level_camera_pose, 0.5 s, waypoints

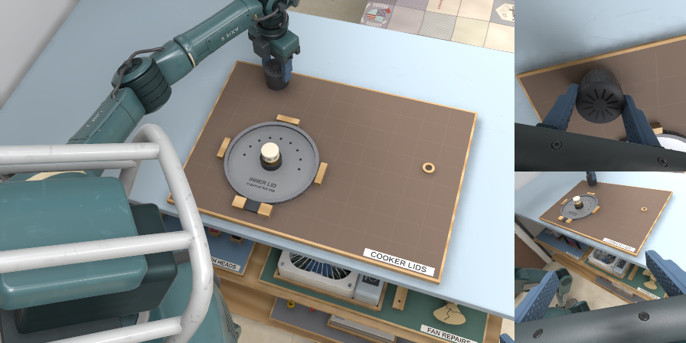R 193 760 156, -28 52 81, 94 -1 34, 110. L -52 946 834, 0 100 1, 68 0 -73, 54. Base. Camera 1013, -9 85 51, 99 10 0
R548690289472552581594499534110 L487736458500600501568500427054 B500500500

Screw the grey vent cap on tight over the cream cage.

L486717446500600500583500444044
